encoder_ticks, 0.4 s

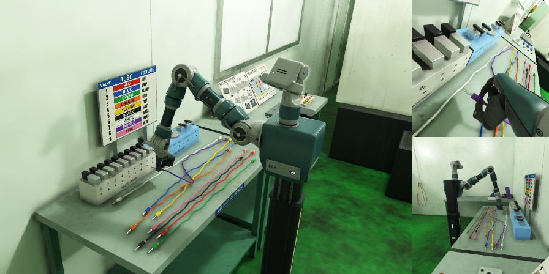R joints 5 124 -79 113 -91 46 -7, 51 -599 74, 10 -12 -99, -98 -19 -7, 2, tips 18 34 107, 18 57 109, 7 45 64, -10 42 57, -22 41 52. Torso joints 749. Base. Camera 1305 349 979, -79 -44 -42, -50 86 4
2104,3461,1147,3334,1011,2569,1967,2,18,34,107,18,57,109,7,45,64,-10,42,57,-22,41,52,749,0,0,2048

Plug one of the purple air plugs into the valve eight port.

2126,3411,1089,3232,1144,2568,1927,0,21,56,93,23,37,94,7,45,63,-10,43,56,-22,41,51,749,0,0,2048
